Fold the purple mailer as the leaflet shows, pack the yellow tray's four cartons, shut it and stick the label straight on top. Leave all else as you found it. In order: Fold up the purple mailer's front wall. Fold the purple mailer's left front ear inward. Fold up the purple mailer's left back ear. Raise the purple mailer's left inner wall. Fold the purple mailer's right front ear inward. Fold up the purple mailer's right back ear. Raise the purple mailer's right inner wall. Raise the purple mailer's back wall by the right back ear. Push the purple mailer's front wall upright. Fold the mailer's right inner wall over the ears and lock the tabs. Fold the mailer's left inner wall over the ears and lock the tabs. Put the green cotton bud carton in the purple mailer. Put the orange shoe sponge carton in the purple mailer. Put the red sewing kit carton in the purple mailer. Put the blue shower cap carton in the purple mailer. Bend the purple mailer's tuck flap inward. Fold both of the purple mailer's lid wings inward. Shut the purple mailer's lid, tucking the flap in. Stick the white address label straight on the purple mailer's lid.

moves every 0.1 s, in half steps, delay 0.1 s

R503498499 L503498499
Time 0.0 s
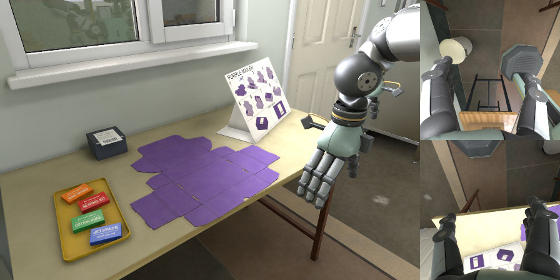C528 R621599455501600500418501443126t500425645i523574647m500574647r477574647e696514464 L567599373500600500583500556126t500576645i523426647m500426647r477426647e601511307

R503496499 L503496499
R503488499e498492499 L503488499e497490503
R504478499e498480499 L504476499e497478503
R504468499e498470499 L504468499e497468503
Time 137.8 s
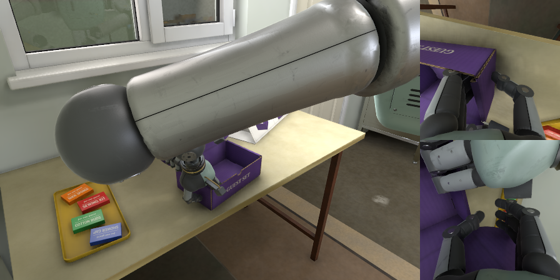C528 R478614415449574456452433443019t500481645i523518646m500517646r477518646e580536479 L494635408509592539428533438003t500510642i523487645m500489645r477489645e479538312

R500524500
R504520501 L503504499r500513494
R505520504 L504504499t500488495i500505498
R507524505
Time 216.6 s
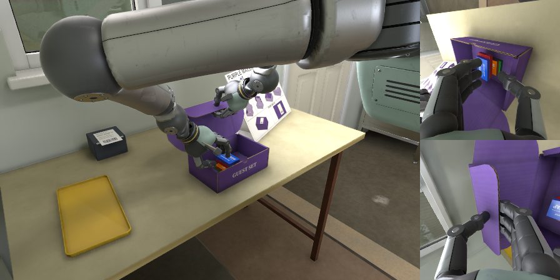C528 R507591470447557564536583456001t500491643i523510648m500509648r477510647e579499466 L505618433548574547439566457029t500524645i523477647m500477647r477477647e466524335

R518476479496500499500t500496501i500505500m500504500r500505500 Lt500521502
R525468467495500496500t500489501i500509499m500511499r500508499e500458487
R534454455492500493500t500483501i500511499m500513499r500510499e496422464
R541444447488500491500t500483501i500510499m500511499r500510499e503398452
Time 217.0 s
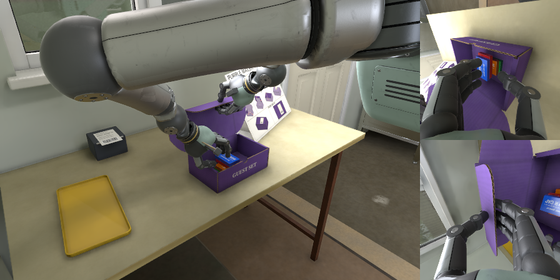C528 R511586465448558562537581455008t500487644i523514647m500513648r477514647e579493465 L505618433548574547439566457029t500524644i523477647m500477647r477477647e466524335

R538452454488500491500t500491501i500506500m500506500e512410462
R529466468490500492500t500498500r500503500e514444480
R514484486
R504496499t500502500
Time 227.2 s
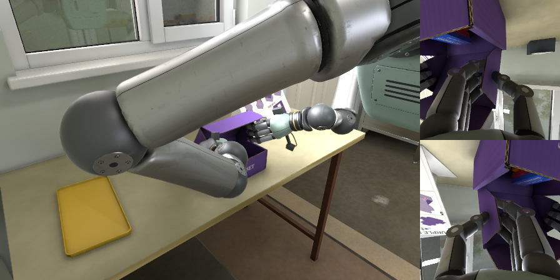C528 R534611463419537545456513411000t500491642i523515649m500507646r477501642e623547489 L495611432470537588404487473000t500511643i523489648m500495646r477500643e473543323

R510520489511492504500e516532487 L510516495505508508500
R507514492508494503500t500513494e517520494 L510510497502508505500t500486495m500505498r500502499
R505510493504494499500r500499500e513510498 L510506502501506504500
hold
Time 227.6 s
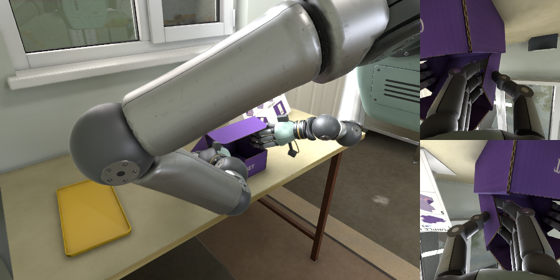C528 R537614462416531545458516411000t500492642i523514648m500508646r477502643e626555485 L495614430471531591404484475000t500511643i523490648m500495646r477499644e474547323

hold
R498500493
hold
Rt500506497i500494497m500496498 Lt500488496i500517490m500503498r500501499
Rt500501500i500499500m500499500r500501500 Lt500490497i500516491m500502499r500499500
Rt500499500i500501500m500501500 Lt500491497i500515492m500501499
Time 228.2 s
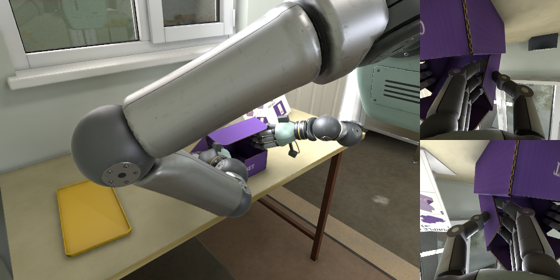C528 R537614462416531545459517411000t500491642i523514648m500508646r477502643e627555485 L495615430471530591405483475000t500511644i523490648m500495646r477499644e474548323

Lt500492498m500501500
Rt500500499i500501499m500501499r500502500 Lt500493498
Rt500500499m500502499r500502500
Rt500498499i500504499m500504500r500504500 Lm500501499
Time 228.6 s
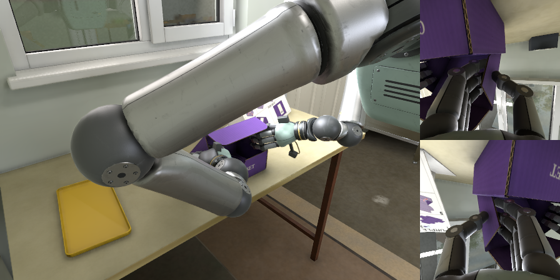C528 R537615462416531544459517410002t500488643i523516648m500509646r477503643e627555485 L496615430471531591404483476000t500511644i523490648m500494647r477498644e474548323

Rt500498500i500504500 Lt500494498r500499500
Ri500503500
Li500514493
R503496497 L506500502m500500501
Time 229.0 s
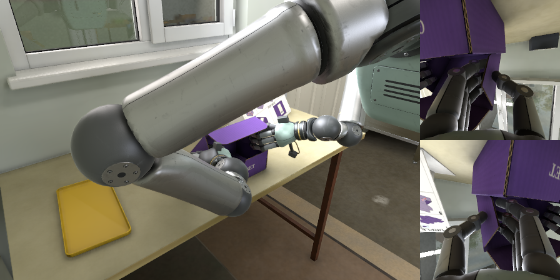C528 R537614462416531544460517410008t500486642i523519648m500512646r477506643e627555485 L496614430472531591404483476000t500511644i523490648m500494646r477498644e474548323

R510494491e512510496 Li500515492
R520490480t500496501m500504501r500507502e531524492
R532486471t500494501i500499499r500508502e552536487 Lt500495499i500515493m500504498
R541484475499496496500t500491502i500500499m500506501r500510503e567520497
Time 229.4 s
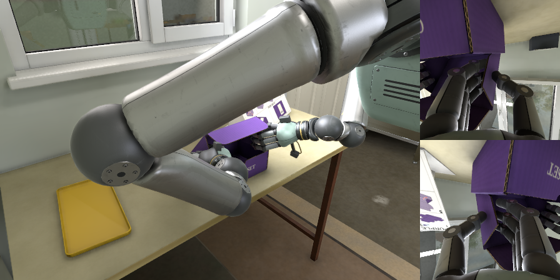C528 R538613459416531544460517410011t500484643i523520648m500513646r477508644e630558485 L496614430472531591404483476000t500511644i523490648m500493647r477497644e474547323

R547488487498490489500t500492501e577486517
R550490503495484483500i500502500m500505500r500507501e584446537
R550490514493478478500t500498501i500502500e596412546
R546482521493476474500t500498501i500504500m500502499r500506500e591380548
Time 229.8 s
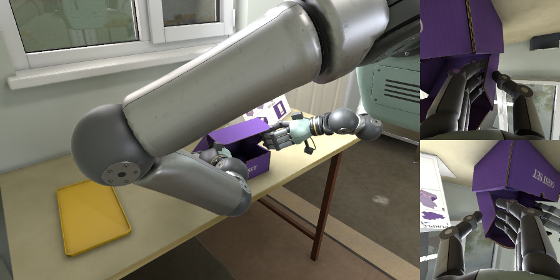C528 R548611456416539537468519407028t500476644i523520647m500522648r477518647e646556487 L496614430472531591404483476000t500512644i523490648m500494646r477497644e474548324

R532470524492476476500t500500501r500504500e565360543
R521462529492478476500t500498500i500504500m500504500r500504500e552348534
R514458531491478473500r500503500
R507454528491478473500
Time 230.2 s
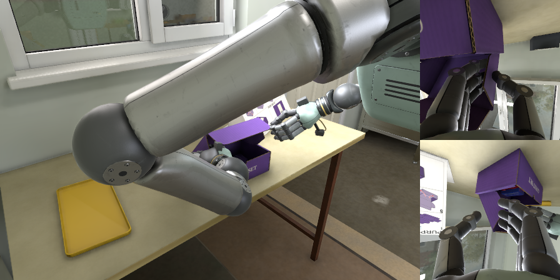C528 R555606461419555520488518402031t500474645i523524647m500524647r477523647e662529496 L496614430472531591404483476000t500512645i523490648m500494646r477497644e474548323

R499454521493478474500t500497500i500503500m500503500r500503500e501396504 Le499498504
R486454514493478472500t500498500i500502500m500502500r500502500e476420502
R471456502492478469500t500496500i500504500m500504500r500504500e456440505
R460456492492478469500t500498500i500501500m500501500r500501500e436450506
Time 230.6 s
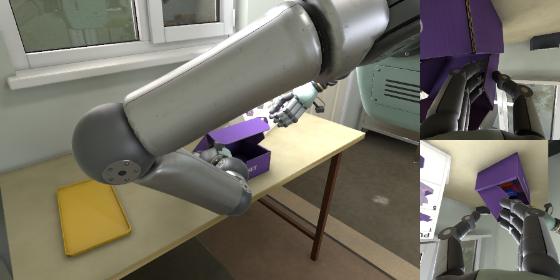C528 R554596465429570504508513401037t500472645i523527647m500527647r477526647e663506497 L496614430472531591404483476000t500512645i523490648m500494646r477497644e474548324

R456458486493478472500t500496500i500504500m500504500r500504500e420442503
R455464484493478474500t500498500i500501500m500501500r500501500 Lt500494498i500515493m500501499
R454472481493478474500t500495500i500505500m500504500r500505500
R451482476493478472500t500499500i500501500m500501500r500501500
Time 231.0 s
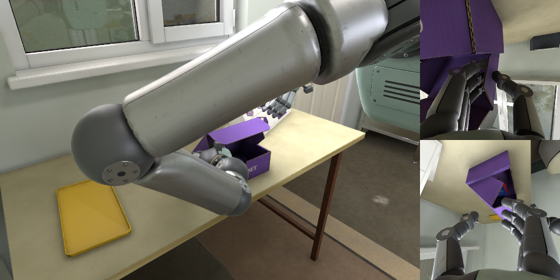C528 R546588462446584489527504404043t500469645i523530647m500530647r477530647e647495497 L496614430472531591404483476000t500512645i523490648m500494646r477497644e474548324

R450494473493478474500t500496500i500504500m500504500r500504500
R449500471493476474500t500498500i500501500m500502500r500501500
R447502470491476473500t500495500i500505500m500505500r500505500
R447502470493478474500t500498500i500501500m500501500r500502500
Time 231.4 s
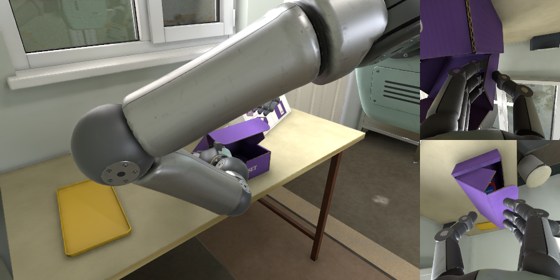C528 R535587456468592476543492410049t500466645i523532647m500533647r477532647e625489493 L496614430472531591404483476000t500512644i523490648m500494646r477497644e474548324

R449504471493478474500t500496500i500504500m500504500r500504500e387490448 L503500499499502502500
R451504471492476476500t500498500i500502500m500502500r500501500e388496440
R451506471492478476500t500495500i500505500m500505500r500505500
R458510474493482478500t500495500i500505500m500505500r500506500
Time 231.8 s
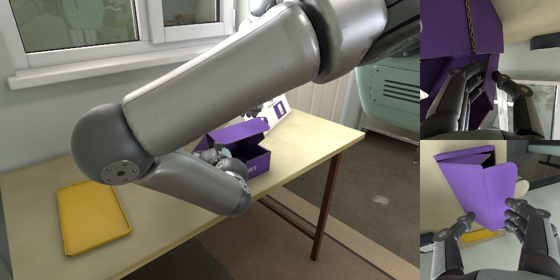C528 R523588450492594467555477420055t500463645i523536647m500536647r477535647e600487482 L496614430472530591404483477000t500512644i523490648m500494646r477497644e474547324

R473518482495486485500t500495500r500505500
R486528491496492492500 Lt500494498i500514493m500501500
R496536499498498495500
R502538501497500497500
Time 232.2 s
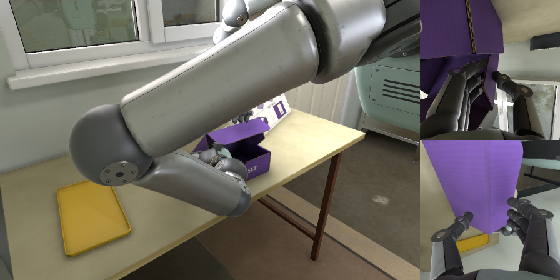C528 R516592445508593463560466427064t500458645i523540647m500540647r477541647e584491470 L496614430473530591404483477000t500512644i523490648m500494646r477497644e474547324

R504528499
R504516499498500499500
R502506501
R502502501
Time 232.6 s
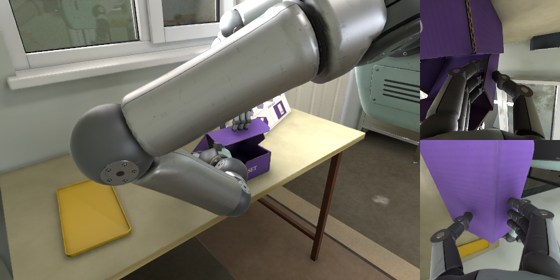C528 R516598445510592461559463428065t500458645i523541647m500540647r477541647e582496469 L496615430472530591404483477000t500512644i523490648m500494646r477497644e474547324

Ri500500499
hold
R505500498501502503500 Lt500489496i500518491m500502499r500502499
R510502497503506503500 Lt500481491i500523488m500507497r500507497
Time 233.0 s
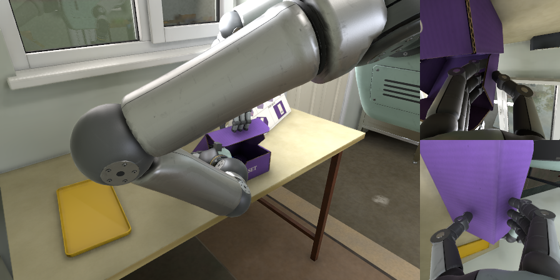C528 R516599445510592461559463428065t500457645i523541646m500540647r477541647e581497469 L496615430472530591404483477000t500511644i523490648m500494646r477497644e474547324

R515502495505508504500 Lt500477488i500525486m500510496r500509496
R517502494505510504500 Lt500477488i500526485
R515502495503508503500 Lt500485493i500518492m500506498r500505498
R508500496501504503500i500499501 Lt500497499i500504499m500501500r500501500
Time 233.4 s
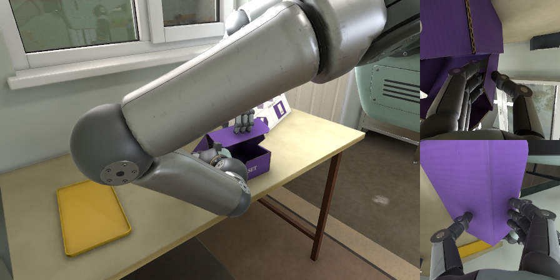C528 R519599444505593464555467423065t500457645i523541646m500540647r477541647e585496473 L496615430472530591404483477000t500510644i523490648m500495646r477499643e474547324

R505500498 Lt500501500i500499500m500499500r500499500
Lt500501500
Li500500499m500499499r500499499
Lt500501500i500500499m500499500r500498500
Lt500504500i500497499m500496500r500495500
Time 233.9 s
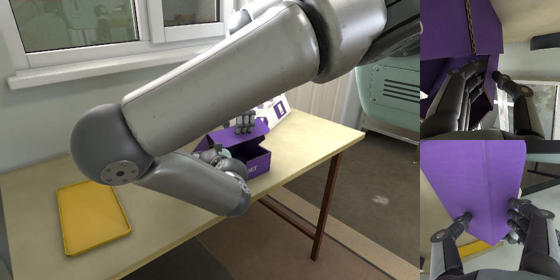C528 R519600444504593464554467423065t500457645i523541647m500540647r477541647e587496474 L496615430473531591404483477002t500512644i523488648m500493646r477498644e474547324

Lt500508500i500493499m500491500r500488502
Rt500501500 Lt500508500i500494499r500485502
Lt500504500i500497499r500485502
L504496499t500500501i500501500r500489502
